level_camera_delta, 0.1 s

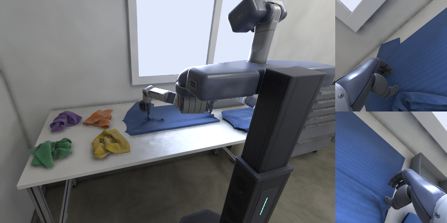R 348 646 1295, 3 100 -9, -33 9 94, 35, tips 15 22 124, 21 72 125, 4 72 125, -13 72 122, -28 74 109. L -127 643 1232, 0 100 0, 33 0 -94, 36, tips 15 -21 124, 21 -72 125, 4 -73 125, -12 -73 122, -28 -74 109. Base. Camera 1491, 2 46 89, 100 -4 0

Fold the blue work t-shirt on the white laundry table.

R499478504504500502499t500499500i500501500m500500500r500500500l500500500 L500478501500500500501t500500500i500499500m500500500r500499500l500501501 B500500500
